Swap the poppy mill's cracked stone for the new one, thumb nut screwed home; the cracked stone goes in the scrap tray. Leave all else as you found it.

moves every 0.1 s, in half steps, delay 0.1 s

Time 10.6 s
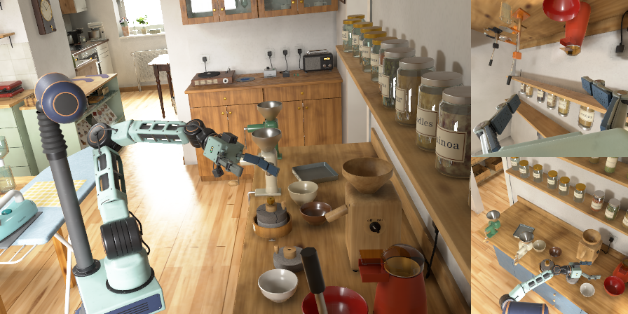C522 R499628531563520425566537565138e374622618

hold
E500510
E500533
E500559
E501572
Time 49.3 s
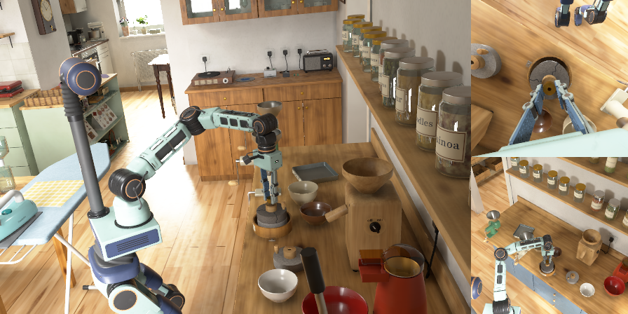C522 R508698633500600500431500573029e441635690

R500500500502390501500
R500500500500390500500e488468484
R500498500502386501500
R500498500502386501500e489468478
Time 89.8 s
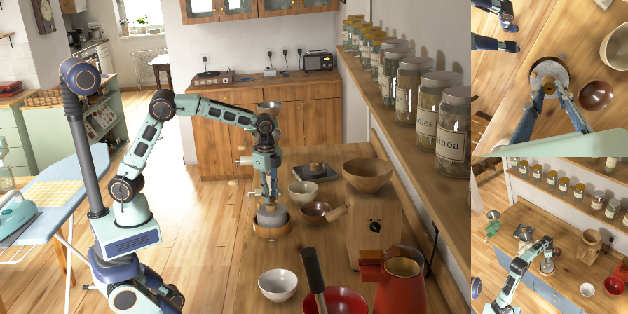C522 R508697633500600500580500560028e425602633

R502510501502614501500
R502510501499616502500
R502510501499612502500
R504510502500614500500
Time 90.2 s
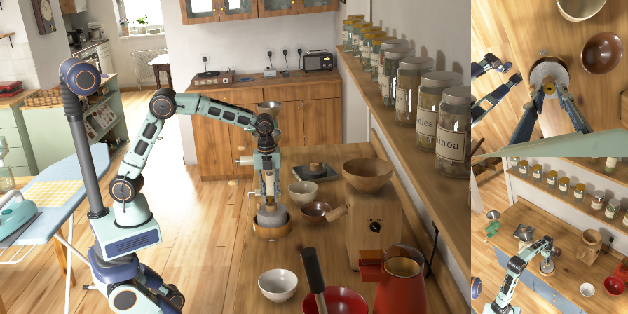C522 R508697633500600500598500480028e425601637

R504510502500614500500
R504510502500614500500
R504510502500612500500
R504510500500614500500
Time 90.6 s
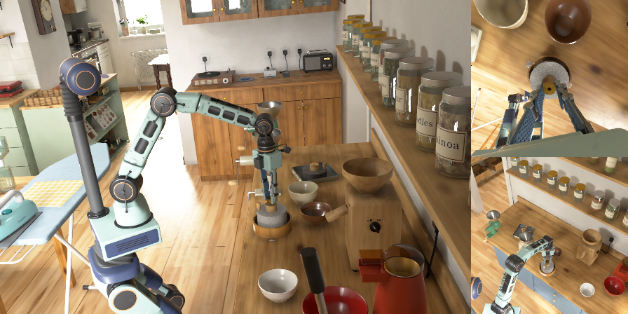C522 R508698633500600500552500415028e425601642

R503508499499616502500
R503508499499614502500
R503508499500614500500
R503508499500614500500
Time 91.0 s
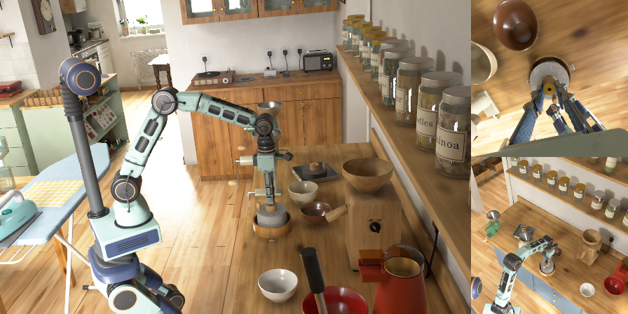C522 R508698633500600500471500404027e425602646

R503510499500614500500
R503510499500614500500
R503510499500616500500
R503510499500612500500
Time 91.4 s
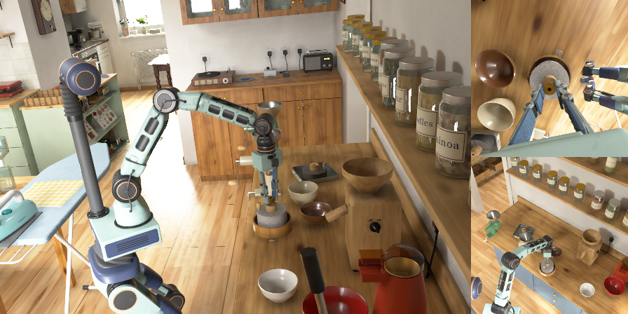C522 R508698633500600500409500458027e426602651

R503510499500614500500
R503510499500614500500
R503510499502614501500
R503510499502614501500
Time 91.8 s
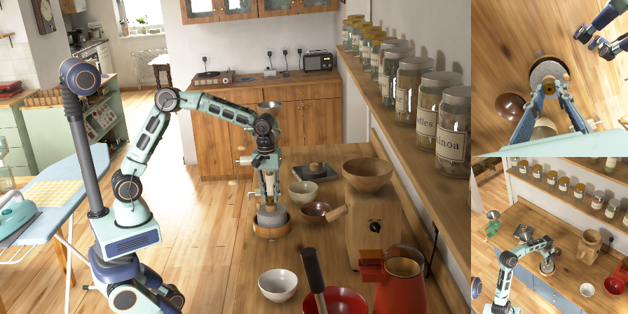C522 R508698633500600500408500539027e427604656

R503510499499614502500
R504508500499606502500
R504504500500566500500
R503500499500524500500
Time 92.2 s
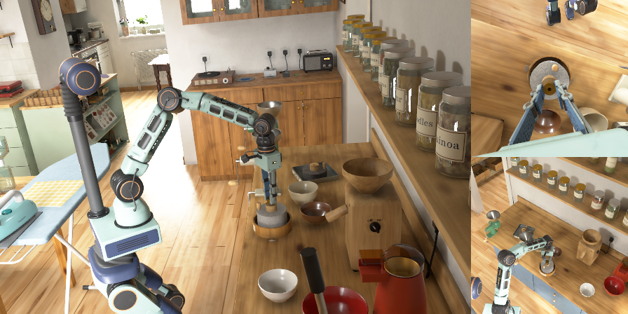C522 R508698633500600500462500592027e428606661

hold
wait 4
R503496499
R503492499
hold
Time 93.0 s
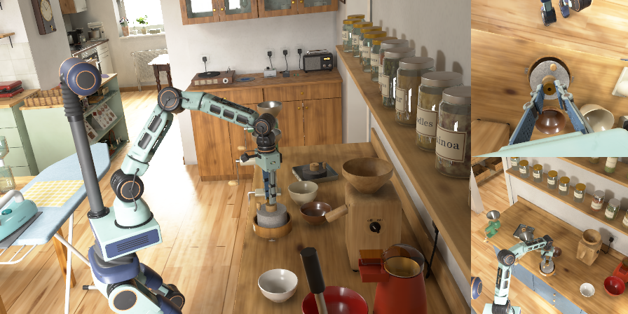C522 R508698633500600500466500594027e428606662

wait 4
R500500500
hold
hold
hold
R500500500500500500511
hold
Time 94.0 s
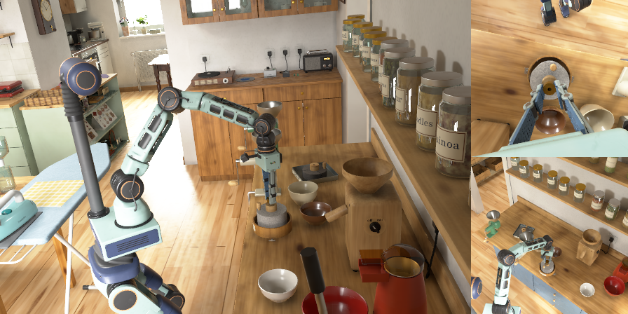C522 R508698633500600500466500594027e428606662

hold
hold
R500498500500484500500
R501496498500440500500
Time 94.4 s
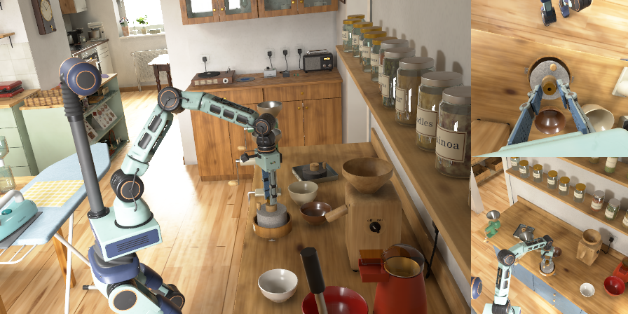C522 R508698633500600500465500594038e428606662

R501494498500404500500
R501496498500392500500
R500498500500390500500
R500500500500388500500
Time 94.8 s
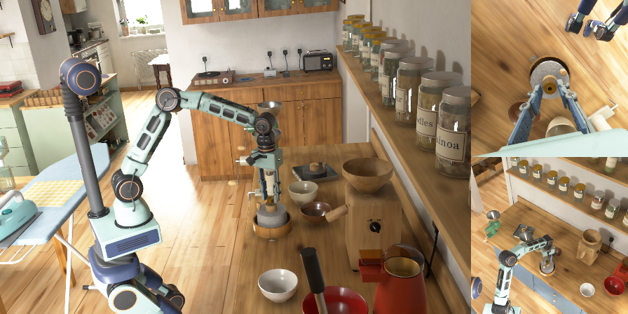C522 R508697633500600500413500550038e427604658

R500502500502386501500
R500502500502388501500
R500502500500388500500
R500500500501390498500
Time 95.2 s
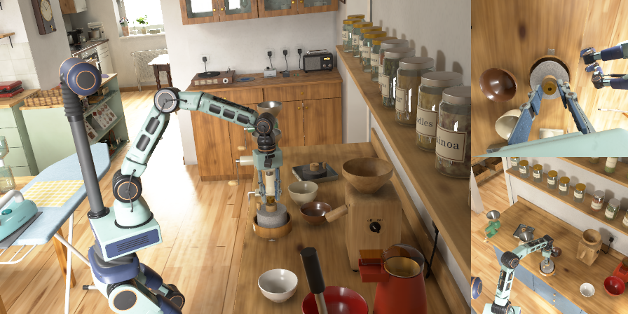C522 R508697633500600500405500468038e426603652

R500500500500390500500
R500500500500388500500
R500500500500388500500
R498500499500388500500
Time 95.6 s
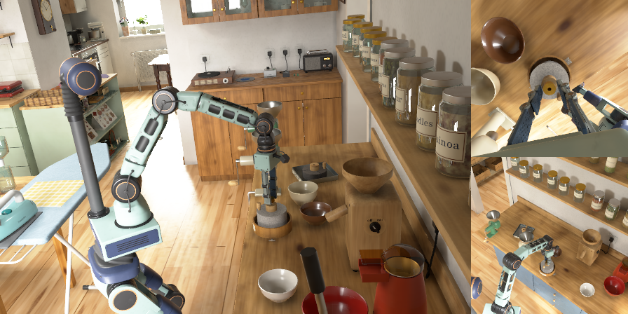C522 R508697633500600500460500408038e425602648

R500502500500388500500
R500502500500390500500
R500502500500386500500
R500500500502388501500
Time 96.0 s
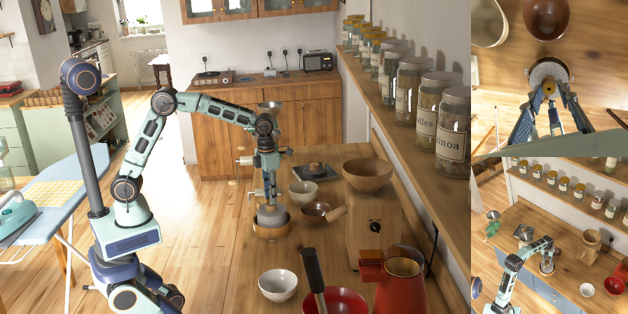C522 R508698633500600500542500409038e425601643

R500500500500390500500
R500500500500388500500
R500500500500388500500
R500502500500386500500
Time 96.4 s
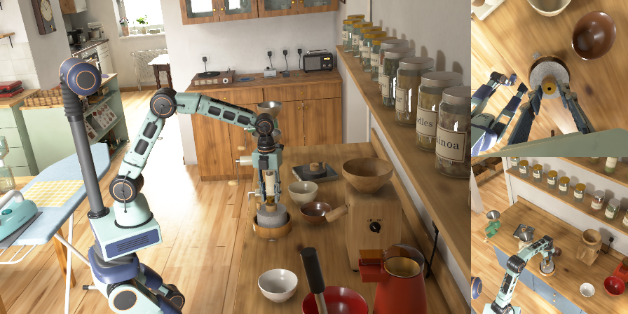C522 R508697633500600500596500470038e425601639

R500502500500390500500
R500502500500390500500
R500500500500388500500
R498500499502388501500
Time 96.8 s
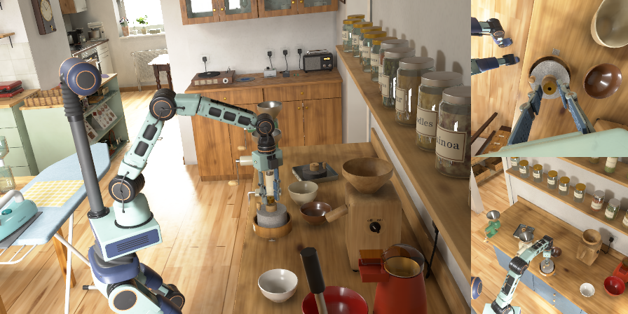C522 R508698633500600500586500551038e425602635

R498500499502404501500
R501502498501450498500
R500500500501484498500
hold
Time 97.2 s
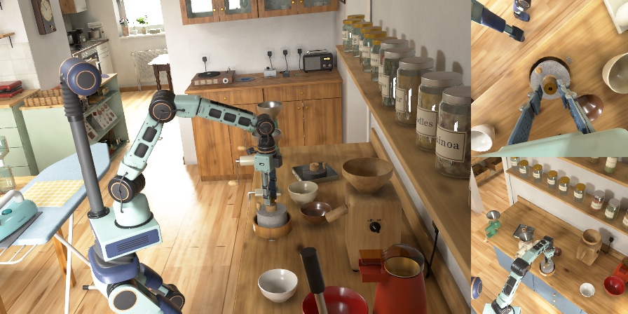C522 R508698633500600500547500588038e424602631

R500500500500502500462
hold
hold
hold
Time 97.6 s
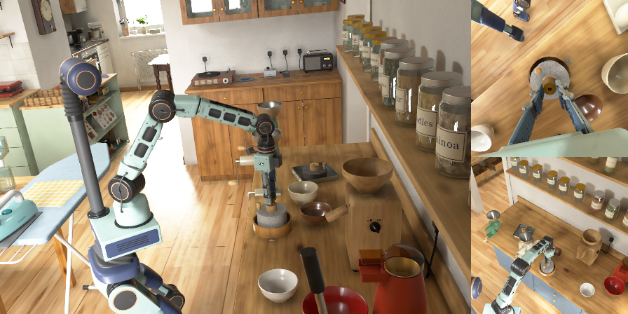C522 R508698633500600500547500588028e424602631

hold
hold
R498500499
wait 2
R498500499499546502500
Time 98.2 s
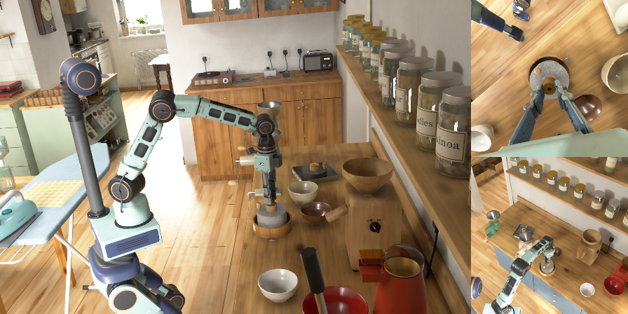C522 R508698633500600500548500588027e424602631

R498500499499592502500
R498500499499612502500
R498500499499614502500
R498500499499612502500
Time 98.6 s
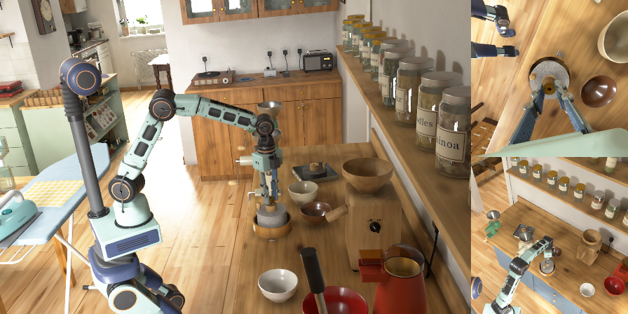C522 R508698633500600500586500551027e424602634

R500500500499614502500
R500500500501612503500
R500500500501612503500
R500500500499612502500
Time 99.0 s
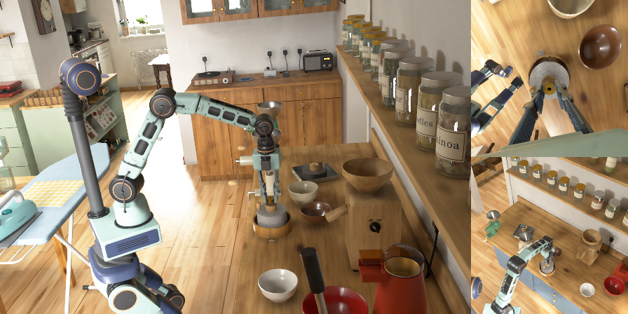C522 R508698633500600500595500470027e424601638

R501500498500612500500
R501500498500614500500
R503500499499612502500
R503502499500612500500
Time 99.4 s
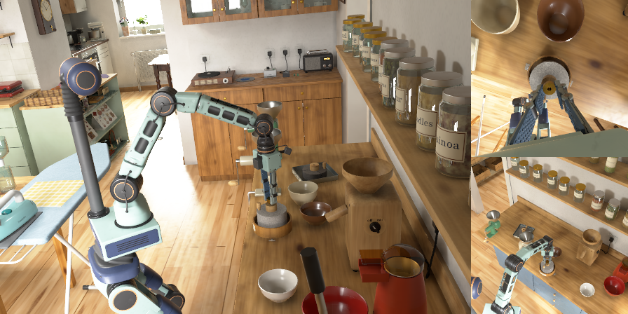C522 R508698633500600500542500409027e425601643

R503502499500612500500
R503502499500612500500
R501502498500610500500
R502502496500612500500
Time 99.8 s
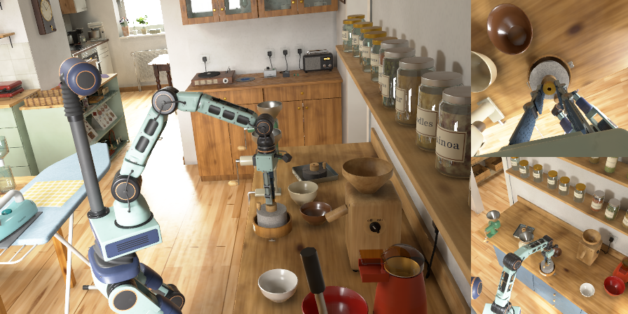C522 R508698633500600500460500408027e425602647

R502502496500610500500
R502502496500614500500
R502502496500612500500
R502502496500614500500
